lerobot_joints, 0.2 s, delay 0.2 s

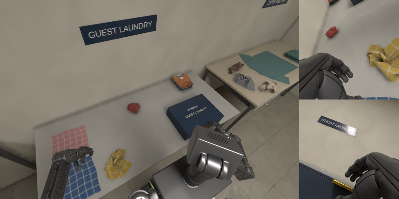R joints 142 146 -138 71 154 -72 -100, 272 -525 118, 73 43 -53, 59 0 81, 37, tips 13 15 105, 18 64 105, 3 64 105, -11 65 102, -23 66 92. L joints 96 86 -103 105 107 -62 -42, 431 390 233, -10 14 -99, -57 80 17, 36, tips 13 -15 104, 17 -64 105, 3 -64 105, -11 -64 102, -23 -65 92. Torso joints 800. Base. Camera 51 213 1116, 54 -33 -77, -47 -88 5
{"right_j1.pos": 141.6, "right_j2.pos": 146.2, "right_j3.pos": -138.4, "right_j4.pos": 71.3, "right_j5.pos": 154.4, "right_j6.pos": -72.2, "right_j7.pos": -99.6, "right_grip.pos": 46, "right_thumb_x.pos": 13.0, "right_thumb_y.pos": 14.6, "right_thumb_z.pos": 104.6, "right_index_x.pos": 17.5, "right_index_y.pos": 63.7, "right_index_z.pos": 105.2, "right_middle_x.pos": 3.2, "right_middle_y.pos": 64.3, "right_middle_z.pos": 105.4, "right_ring_x.pos": -10.7, "right_ring_y.pos": 64.6, "right_ring_z.pos": 102.2, "right_little_x.pos": -23.4, "right_little_y.pos": 66.0, "right_little_z.pos": 91.9, "left_j1.pos": 96.2, "left_j2.pos": 86.2, "left_j3.pos": -103.2, "left_j4.pos": 104.5, "left_j5.pos": 106.6, "left_j6.pos": -61.8, "left_j7.pos": -41.7, "left_grip.pos": 44, "left_thumb_x.pos": 12.8, "left_thumb_y.pos": -15.3, "left_thumb_z.pos": 104.3, "left_index_x.pos": 17.4, "left_index_y.pos": -63.5, "left_index_z.pos": 105.0, "left_middle_x.pos": 3.3, "left_middle_y.pos": -63.6, "left_middle_z.pos": 105.5, "left_ring_x.pos": -10.6, "left_ring_y.pos": -63.7, "left_ring_z.pos": 102.4, "left_little_x.pos": -23.2, "left_little_y.pos": -65.4, "left_little_z.pos": 91.7, "t1.pos": 800.4, "forward.pos": 0.0, "left.pos": 0.0, "turn_left.pos": 0.0}

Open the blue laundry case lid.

{"right_j1.pos": 143.1, "right_j2.pos": 145.8, "right_j3.pos": -139.2, "right_j4.pos": 71.4, "right_j5.pos": 153.8, "right_j6.pos": -70.9, "right_j7.pos": -99.2, "right_grip.pos": 46, "right_thumb_x.pos": 12.8, "right_thumb_y.pos": 13.9, "right_thumb_z.pos": 104.2, "right_index_x.pos": 17.5, "right_index_y.pos": 63.6, "right_index_z.pos": 105.0, "right_middle_x.pos": 3.3, "right_middle_y.pos": 63.5, "right_middle_z.pos": 105.3, "right_ring_x.pos": -10.6, "right_ring_y.pos": 65.0, "right_ring_z.pos": 102.0, "right_little_x.pos": -23.3, "right_little_y.pos": 66.1, "right_little_z.pos": 91.9, "left_j1.pos": 96.2, "left_j2.pos": 86.2, "left_j3.pos": -103.2, "left_j4.pos": 104.5, "left_j5.pos": 106.6, "left_j6.pos": -61.8, "left_j7.pos": -41.7, "left_grip.pos": 44, "left_thumb_x.pos": 12.9, "left_thumb_y.pos": -14.7, "left_thumb_z.pos": 104.2, "left_index_x.pos": 17.4, "left_index_y.pos": -63.5, "left_index_z.pos": 105.0, "left_middle_x.pos": 3.3, "left_middle_y.pos": -63.6, "left_middle_z.pos": 105.5, "left_ring_x.pos": -10.4, "left_ring_y.pos": -63.1, "left_ring_z.pos": 102.3, "left_little_x.pos": -23.1, "left_little_y.pos": -65.5, "left_little_z.pos": 91.7, "t1.pos": 800.5, "forward.pos": 0.0, "left.pos": 0.0, "turn_left.pos": 0.0}
